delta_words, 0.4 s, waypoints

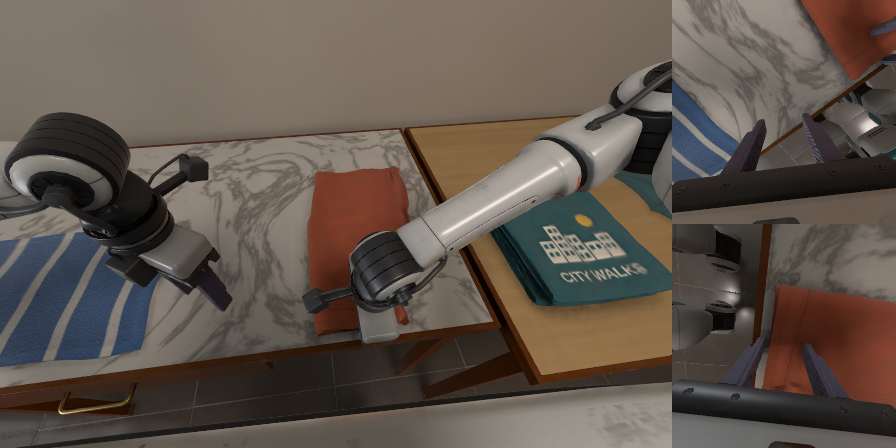R 50 509 171, -2 99 12, -13 -12 98, 63. L -209 392 167, 0 100 0, 92 0 -39, 60. Base. Head -5 52. Camera 685, 0 79 62, 100 0 0

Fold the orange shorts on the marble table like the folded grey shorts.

R down 1 close 12 B500500500 E500500
